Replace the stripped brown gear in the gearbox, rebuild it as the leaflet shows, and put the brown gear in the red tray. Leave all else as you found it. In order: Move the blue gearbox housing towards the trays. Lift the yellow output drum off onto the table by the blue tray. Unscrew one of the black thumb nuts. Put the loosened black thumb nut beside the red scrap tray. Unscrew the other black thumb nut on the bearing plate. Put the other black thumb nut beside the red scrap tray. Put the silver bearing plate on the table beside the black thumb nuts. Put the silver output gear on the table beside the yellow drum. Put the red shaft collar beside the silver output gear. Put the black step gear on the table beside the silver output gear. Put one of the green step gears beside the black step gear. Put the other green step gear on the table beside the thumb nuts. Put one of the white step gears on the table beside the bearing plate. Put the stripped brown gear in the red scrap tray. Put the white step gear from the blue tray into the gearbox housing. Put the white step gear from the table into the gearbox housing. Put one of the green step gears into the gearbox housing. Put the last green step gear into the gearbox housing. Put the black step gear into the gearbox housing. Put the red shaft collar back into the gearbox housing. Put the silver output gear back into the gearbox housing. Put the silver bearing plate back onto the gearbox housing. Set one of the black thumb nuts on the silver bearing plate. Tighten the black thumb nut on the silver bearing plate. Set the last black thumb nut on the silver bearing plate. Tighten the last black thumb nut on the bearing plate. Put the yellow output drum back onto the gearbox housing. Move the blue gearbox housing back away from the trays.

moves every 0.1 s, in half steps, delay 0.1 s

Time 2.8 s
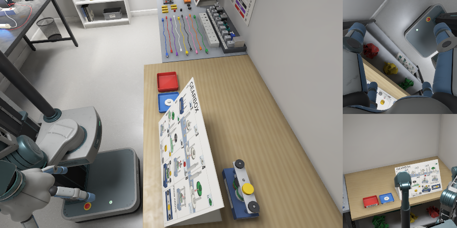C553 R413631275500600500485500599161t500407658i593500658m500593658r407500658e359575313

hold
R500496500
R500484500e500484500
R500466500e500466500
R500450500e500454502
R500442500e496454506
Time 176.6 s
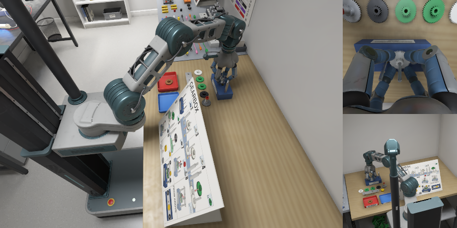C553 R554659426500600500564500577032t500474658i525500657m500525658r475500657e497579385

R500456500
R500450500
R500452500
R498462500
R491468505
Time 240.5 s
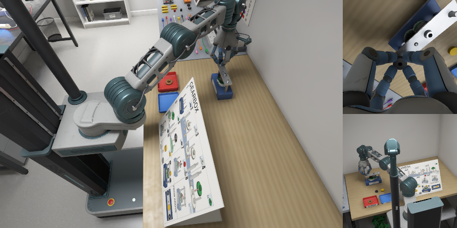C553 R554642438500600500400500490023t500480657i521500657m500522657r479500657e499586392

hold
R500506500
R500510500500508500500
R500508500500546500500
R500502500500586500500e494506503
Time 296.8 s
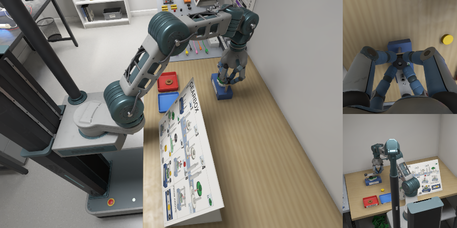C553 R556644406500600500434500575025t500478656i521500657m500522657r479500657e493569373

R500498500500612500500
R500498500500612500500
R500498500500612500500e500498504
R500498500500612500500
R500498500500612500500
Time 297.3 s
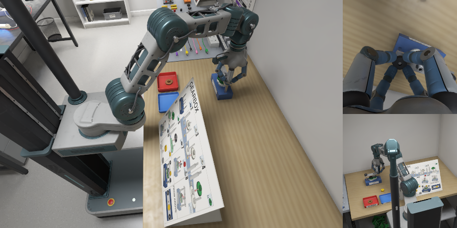C553 R556644406500600500540500592025t500478656i521500657m500521657r479500657e492567374

R500500500500612500500
R500500500500612500500
R500498500500610500500
R500498500500610500500
R500500500500612500500
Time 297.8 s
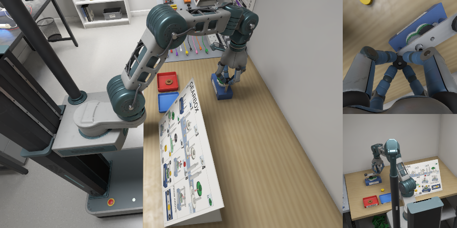C553 R556644406500600500599500514025t500478656i521500657m500521657r479500657e492566377

R500498500500612500500
R500498500500612500500
R500498500500612500500
R500498500500612500500
R500498500500612500500
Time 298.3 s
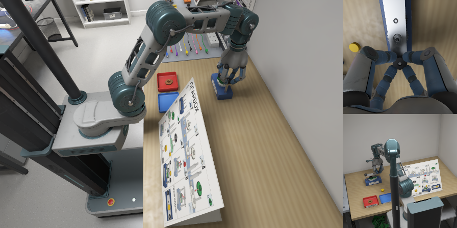C553 R556644406500600500563500423025t500478656i521500657m500521657r479500657e491565379

R500498500500612500500e496498504
R500500500500612500500
R500500500500604500500t500508497i486500494m500486494r513500494
R500498500500566500500t500503499i495500498m500495498r504500498
Rt500499500i501500500m500501500r499500500
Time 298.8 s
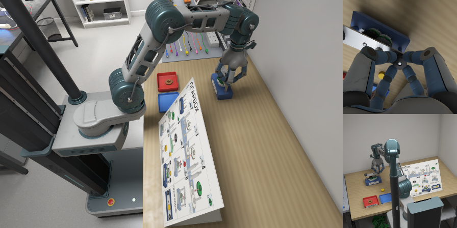C553 R556644406500600500472500404025t500478657i521500657m500522657r479500657e490564382

R500500500500504500500t500497500i503500500m500503500r497500500
hold
hold
hold
Ri503500500m500502500r498500500
R500500500500492500500t500499500
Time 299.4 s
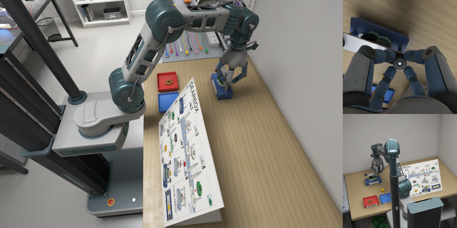C553 R556644406500600500468500405031t500475657i524500657m500525657r476500657e490564382

R500500500500454500500
R500500500500414500500t500498501
R500500498500392500500
R500500498500388500500
R500498500500388500500r499500500
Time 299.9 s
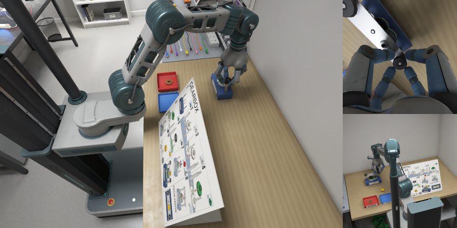C553 R556644406500600500529500404035t500473658i527500657m500527658r474500657e491565381

R500498500500388500500
R500500500500388500500
R500500500500390500500
R500500500500390500500
R498500500500388502500
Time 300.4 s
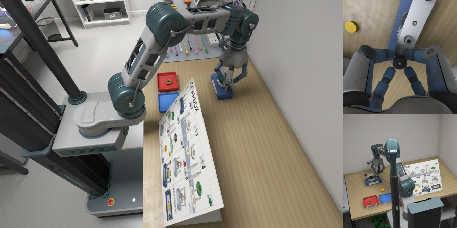C553 R556644406500600500597500475035t500473658i527500657m500527658r473500657e491565378

R500500500500388502500
R500500500500388500500
R500500500500388500500e504508485
R500500498500388500500
R500500498500390500500
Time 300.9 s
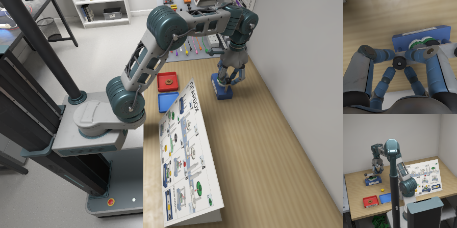C553 R556644406500600500571500570035t500473658i527500657m500527658r473500657e492566376

R498500502500390500500
R500500502500388500500
R500500500500388500500
R500500498500390500500
R500498500500388500500
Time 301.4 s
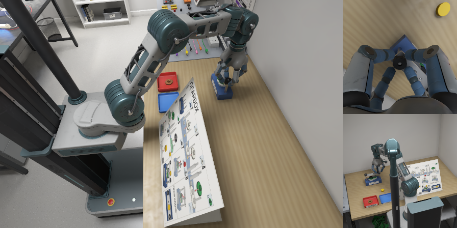C553 R556644406500600500478500597035t500473658i527500657m500527658r473500657e493568374

R500500500500388500500
R500500500500388500500
R500500500500388500500
R500498500500390500500
R500500500500390500500
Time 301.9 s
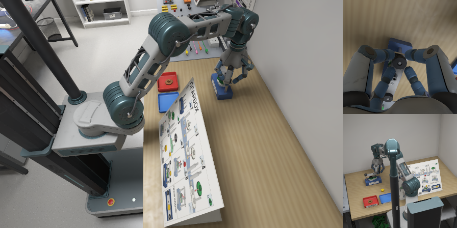C553 R556644406500600500405500531035t500473658i527500657m500527658r473500657e493569372

R500500500500396500500e501512492
R500500498500434500500
R500500498500474500500
hold
hold
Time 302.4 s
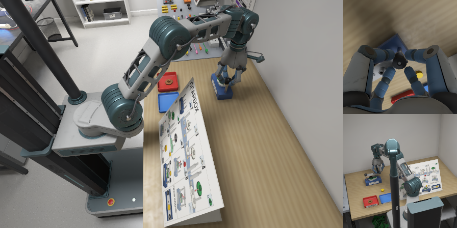C553 R556644406500600500404500472035t500473658i527500657m500527658r473500657e494571371

R500500500t500505500i495500500m500495500r504500500
hold
Rt500506500i495500500m500495500
Ri498500500m500495500r504500501
Rt500500499i500500499m500499500r504500501
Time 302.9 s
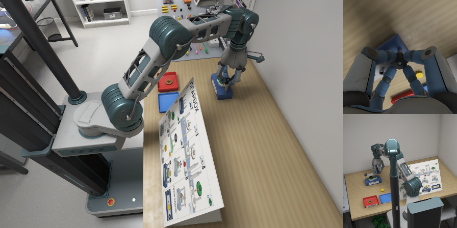C553 R556644406500600500404500472026t500477658i523500658m500523658r476500657e494571371

Rt500504498i495500498m500496498r503500499
Rt500508496i488500495m500490495r508500495
Rt500511495i485500493m500486493r512500493
R500500500500508500500t500510496i486500494
R500498500500546500500
R500498500500586498500
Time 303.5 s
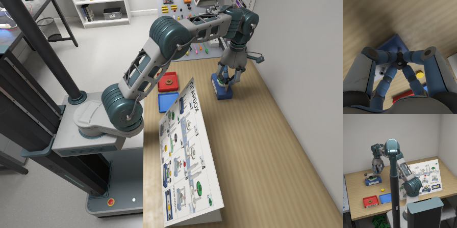C553 R556644406500600500402500478024t500478657i522500657m500521657r478500657e494571371

R500498500500608498500i486500494m500486494r512500494
R500498500500612500500t500511495i484500493m500485493r514500493
R500500500500612500500t500512495i482500492m500483492r516500492
R500498500500612500500t500513494i482500491m500482491r517500492
R500498500500612500500
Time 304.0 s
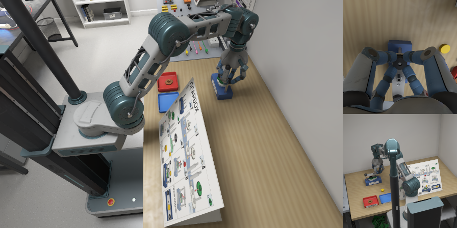C553 R556644406500600500420500560023t500479657i522500657m500521657r478500657e493569373

R500498500500612500500
R500498500500612500500
R500498500500612500500
R500498500500612500500
R498498500500612500500
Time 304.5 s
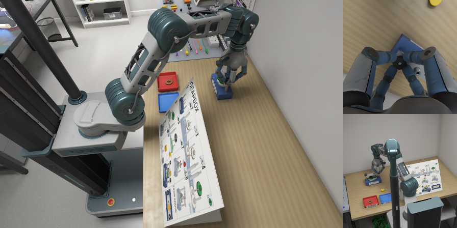C553 R556644406500600500521500598023t500479657i522500657m500521657r478500657e493568374

R498500500500612500500e498498502
R500500500500610500500
R500498500500610500500
R498498500500612500500
R498498500500612500500
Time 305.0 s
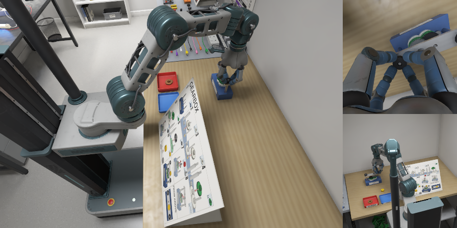C553 R556644406500600500594500534023t500479657i522500657m500521657r478500657e492566376

R498498500500612500500
R500498500500612500500
R500498500500612500500
R498498500500612500500
R498498500500612500500
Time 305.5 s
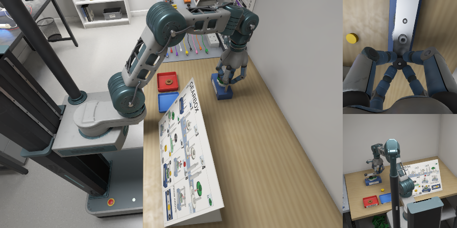C553 R556644406500600500578500437023t500479657i522500657m500521657r478500657e491565379

R498498500500612500500
R500500500500610500500e499498506
R500500500500610500500
R500498500500604500500t500509497i486500494m500486494r513500494
R498498500500568500500t500503499i495500498m500495498r505500498
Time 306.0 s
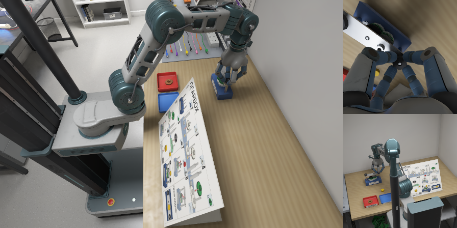C553 R556644406500600500488500401023t500479657i522500657m500521657r478500657e490564381

Rt500499500i501500500m500501500r499500500
R500500500t500497500i503500500m500503500r497500500
Rt500496500i504500500m500504500r496500500
hold
Ri501500500m500503500r499500500
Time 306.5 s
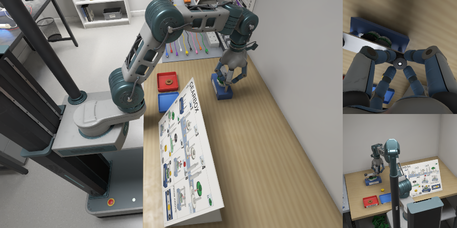C553 R556644406500600500468500405031t500475658i526500658m500524658r475500657e490564382

Ri501500500r499500500
R500500500500494500500
R500500500500456500500
R500498500500414500500t500499500
R500498498500392500500
R500500500500388500500
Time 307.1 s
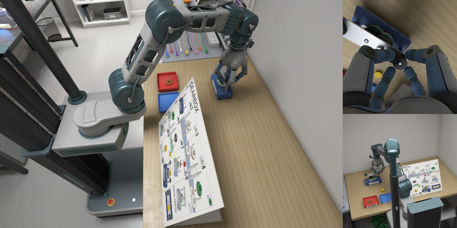C553 R556644406500600500489500401034t500474658i527500658m500527658r474500657e490564381

R500502500500388500500
R500500500500388500500
R500500500500388500500
R500500500500388500500
R500500500500390500500
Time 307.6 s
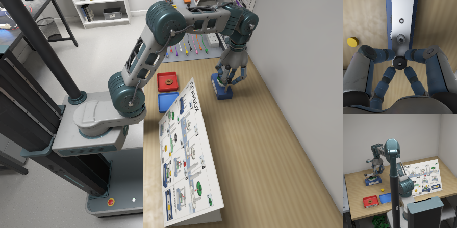C553 R556644406500600500585500447035t500473658i527500658m500527658r473500657e491565379

R500498500500390500500
R500500498500388500500e506508485
R500500498500388500500
R500500498500388500500
R500500502500388500500
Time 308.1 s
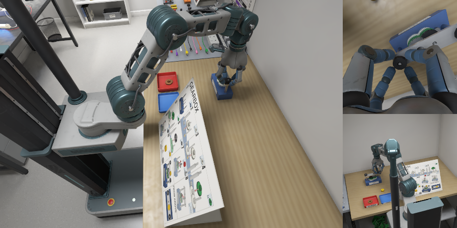C553 R556644406500600500593500536035t500473658i527500658m500527658r473500657e492566375

R500500502500388500500
R500500500500390500500
R500500500500390500500
R498500500500388500500
R500500500500388500500
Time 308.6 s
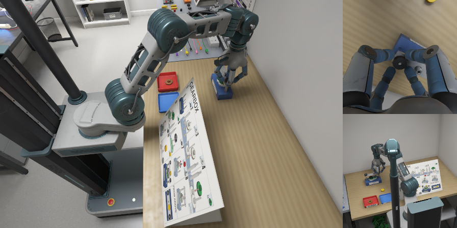C553 R556644406500600500508500600035t500473658i527500658m500527658r473500657e493568374

R500500500500388500500
R500500500500388500500
R500500500500388500500
R500498500500390498500
R500500500500390498500
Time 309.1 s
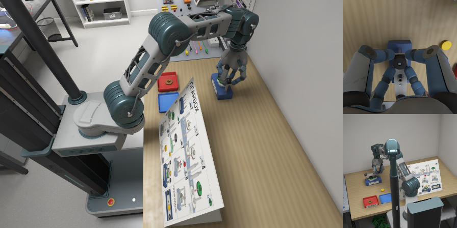C553 R556645406500600500425500566035t500473658i527500658m500527658r473500657e493569372

R498500500500388500500e501512492
R500500498500396500500
R500500498500434500500
hold
R500500502500496500500
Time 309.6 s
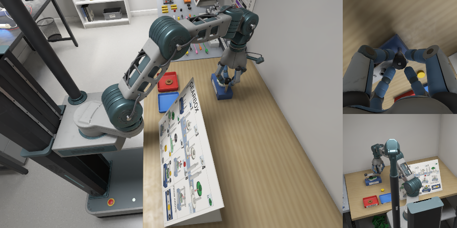C553 R556644406500600500403500474035t500473658i527500658m500527658r473500657e493571371

hold
hold
Rt500506500i494500500m500494500r504500501
hold
Rt500506500i494500500r505500500
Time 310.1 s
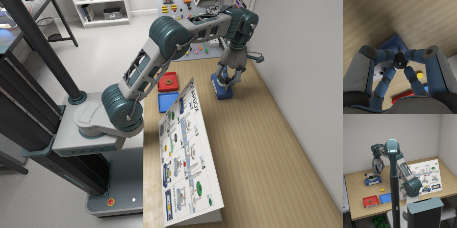C553 R556644406500600500404500472033t500474658i526500658m500526658r474500657e494571371

Rt500501499i499500499m500499499r506500499
Rr506500499
Rt500505498i494500498m500495498r504500498
Rt500510496i487500495m500488495r509500495
Rt500512496i484500494m500484494r512500494
R500500498500508500500i485500493m500485494r513500494
R500500500500546500500t500510496
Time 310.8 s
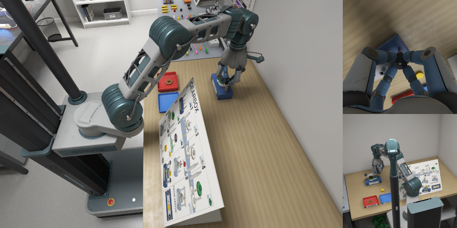C553 R556644406500600500404500472025t500478658i522500658m500522657r479500657e494571371

R500500500500586500500
R500500500500608500500t500511495i485500493m500485493r513500494
R500500500500612500500t500512495i483500492m500483492r515500493
R498500500500612500500t500513494i481500491m500481491r517500492
R498500500500612500500t500514493i480500490m500480490r517500491
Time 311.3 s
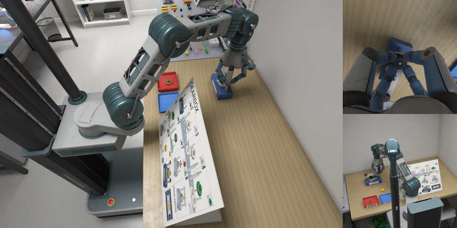C553 R556644406500600500410500543025t500478658i522500658m500522658r479500657e493570372

R498498500500612500500
R498498500500612500500
R498498500500612500500
R498498500500610502500e502500502
R498498500500610502500
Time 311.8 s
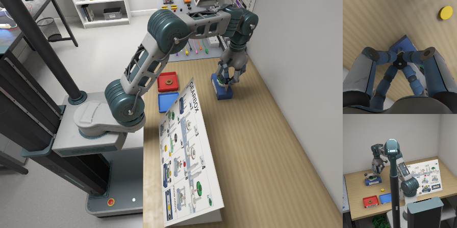C553 R556645406501600500490500600024t500479658i521500658m500522658r479500657e492568374

R498498500500612500500
R498498500500612500500
R498498500500612500500
R498498500500612500500
R498498502500612500500
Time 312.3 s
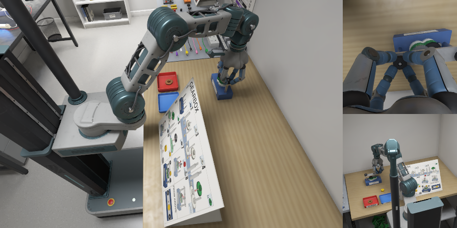C553 R556645406500600500573500568024t500479658i521500658m500522658r479500657e492567375

R500498502500610500500
R500498502500610500500
R500498502500612500500
R500498502500612500500
R500498500500612500500e498496504
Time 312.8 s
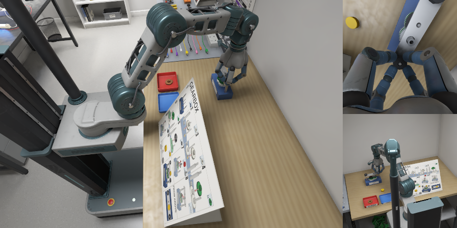C553 R556645406500600500593500464024t500479658i521500658m500522658r479500657e491565378

R500498500500612500500
R500498500500612500500
R500498502500612498500
R500498500500612498500
R500498500500604500500t500510496i485500493m501485493r513500494
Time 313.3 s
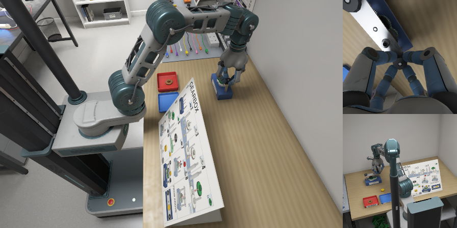C553 R556645406500600500517500402024t500479657i521500658m500522658r479500657e491564380

R500498500500566500500t500503499i495500498m500495498r505500498
R500498500500526500500t500499500i501500500m500501500r499500500
Rt500497500i503500500m500503500r497500500
Rt500495500i505500500m500505500r495500500
Rt500493499i506500499m500507499r493500499
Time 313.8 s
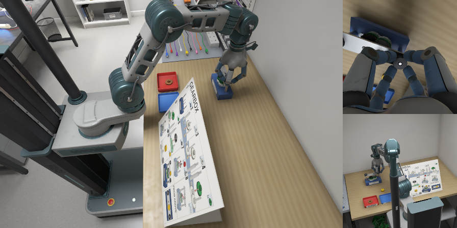C553 R556644406500600500468500405027t500477658i523500658m500523658r478500658e490564382

Rt500495500m500505500r495500500
Ri502500500m500502500
hold
hold
R500490500
R498480500500494500500t500498500i502500500m500502500r498500500
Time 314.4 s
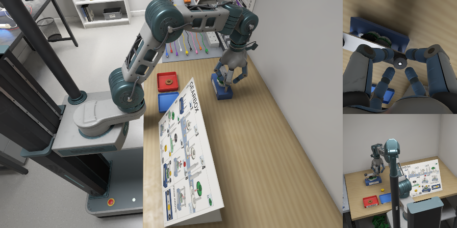C553 R556644406500600500468500405040t500471658i529500658m500529658r471500657e490564382

R492474499500456500500
R480476498500416500500t500499500r498500500
R461484496500396500500
R441496497500392500500e458472469
R425510495500392500500
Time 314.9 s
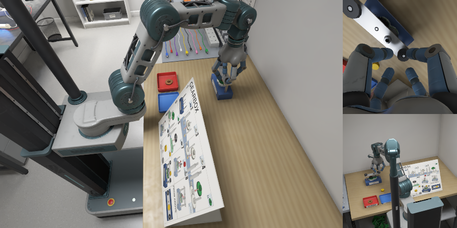C553 R553639406500600500508500400043t500469658i531500658m500531658r469500657e486561380

R417522494500392502500
R419538495500392502500
R427554496500392502500
R433564496500392502500
R437564495500394500500
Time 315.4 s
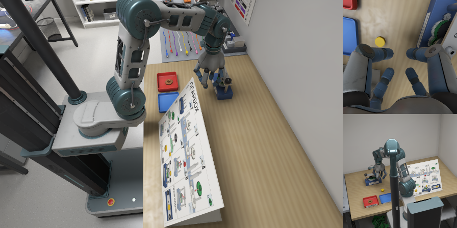C553 R532647405500600500592500461043t500469658i531500658m500531658r469500657e474554371

R441560497500394500500
R449554496500392500500
R468548498500392502500
R486540498500400502500
R496524500500436500500
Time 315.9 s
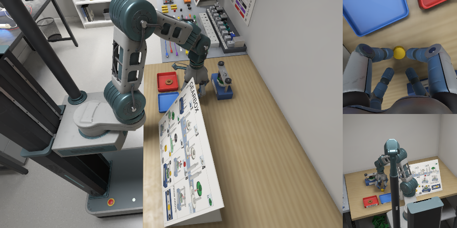C553 R518663404500600500583500556043t500469658i531500658m500531658r469500657e472554369

hold
hold
hold
R500516498500500500500
R500530498
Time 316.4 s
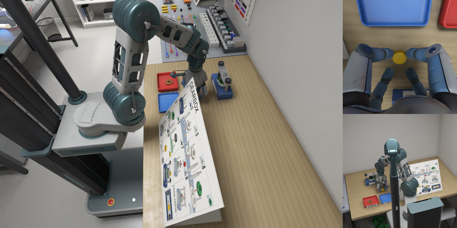C553 R517666404500600500564500577043t500469658i531500658m500531658r469500657e473555370

R500530498
R500518500
R498508500
hold
hold
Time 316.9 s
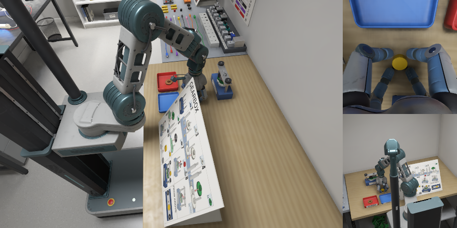C553 R517671404500600500564500577043t500469658i531500658m500531658r469500657e476557372

Rt500506500i494500500m500494500r505500500
hold
Rt500506500i494500500m500494500r505500500
Rt500506500i494500500m500494500r505500500
Rt500506500i494500500m500494500r505500500
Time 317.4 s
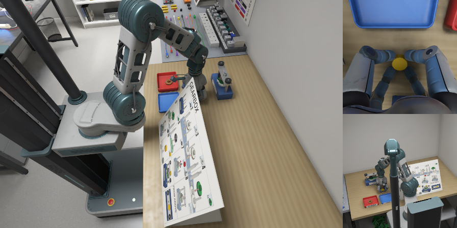C553 R517671404500600500564500577031t500475658i525500658m500525658r474500657e476557372

Rt500501500i494500500m500499500r505500500
Rt500504498i495500498m500495497r504500498
Rt500507496i490500494m500488494r509500495
Rt500511495i484500492m500483492r515500493
Rt500511495i484500492m500483492r515500493
hold
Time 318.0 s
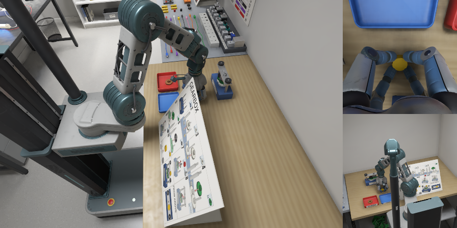C553 R517671404500600500564500577027t500478657i522500658m500523658r476500657e476557372

hold
R500492500
R500482500
R500478500
R502478500
R506468501
R515458504
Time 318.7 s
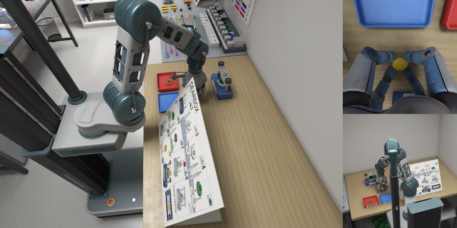C553 R517667404500600500564500577026t500478657i522500657m500523657r477500657e474555370

R534444514
R551434520
R561428525
R563426525
R569432526
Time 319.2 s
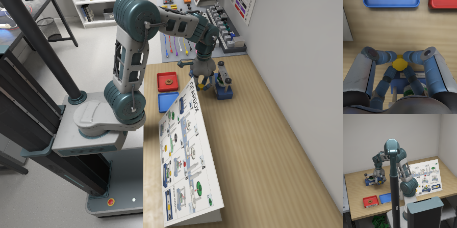C553 R527652408500600500564500577026t500478657i522500657m500523657r477500657e474555370

R576442529
R585464534
R589484536
R576498529
R555504522
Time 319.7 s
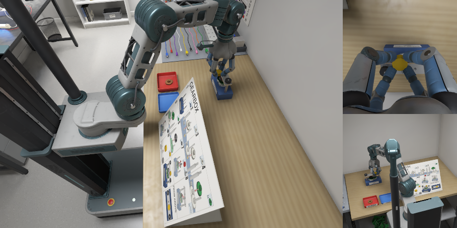C553 R548639415500600500564500577026t500478657i522500657m500523657r477500657e486563379

R530502513
hold
hold
hold
hold
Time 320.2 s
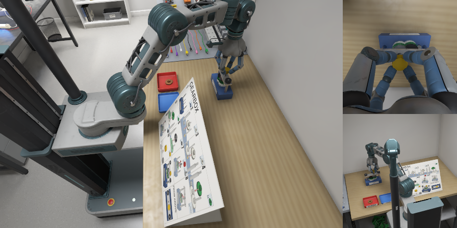C553 R555639418500600500564500577026t500478657i522500657m500523657r477500657e492568384

R500508500
R500514500
R500518500
R500516500
R500510500
